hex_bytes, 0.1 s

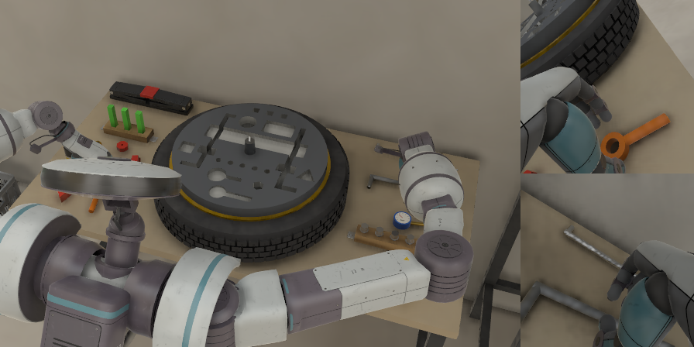R 444 1327 1340, 1 100 0, 41 0 91, 12, tips 24 35 133, 26 81 135, 8 54 93. L -481 1313 1316, 0 100 0, -99 0 10, 58, tips 22 -19 153, 30 -98 155, 6 -98 155. Base. Camera 1359, 0 70 72, 100 0 0

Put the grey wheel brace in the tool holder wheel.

80A80881A800800800E5B8008008008008008008008008007FE80281A800800800820800800800800800800800800800800800800
